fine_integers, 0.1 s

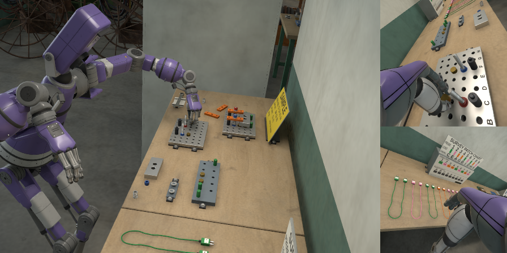R 375 -406 319, 0 0 -100, 92 -38 0, 96, tips 15 -12 123, 21 106 124, 4 106 125, -13 107 122. L 478 487 58, 0 0 -100, -65 76 0, 11, tips 14 -31 124, 25 -56 126, 6 -60 125, -11 -43 56. Base. Camera 939 -1139 954, -24 84 -48, 95 31 7
37489,-40624,31860,-26104,-17450,-67,9600,1495,-1205,12306,2110,10565,12424,396,10633,12532,-1254,10669,12162,47828,48749,5754,-10805,29495,-20,1133,1395,-3136,12435,2483,-5569,12560,635,-5968,12529,-1075,-4283,5588,0,0,0

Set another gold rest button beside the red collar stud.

37495,-40631,31838,-26102,-17447,-62,9600,1492,-1200,12307,2112,10562,12425,393,10631,12533,-1256,10666,12164,47669,48514,5049,-10835,29514,13,0,1613,-4409,12097,2270,-4981,12366,613,-5371,12295,-1078,-4290,5590,4,-3,0
